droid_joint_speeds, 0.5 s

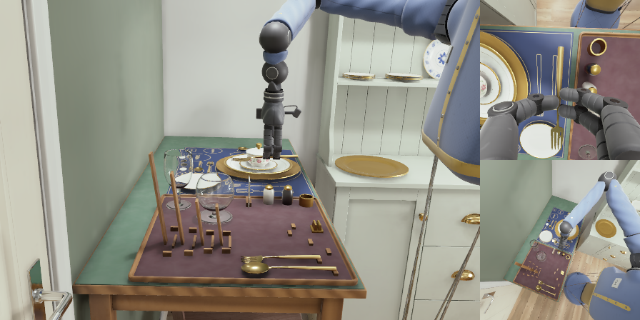R joints 105 42 -119 128 -72 -3 73, 586 -225 129, 0 -5 -100, -17 98 -5, 0, tips 0 -13 159, 15 8 160, -15 8 160. Torso joints 892. Base. Camera 474 1110 510, 15 -95 -28, -99 -16 3

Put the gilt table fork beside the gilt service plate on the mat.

[-0.18, 0.04, -0.19, -0.19, 0.05, -0.29, -0.21, 1.00, 0.000, 0.000, 0.000, 0.000, 0.000, 0.000, 0.000, 0.000, 0.000, -0.005, 0.000, 0.000, 0.000]
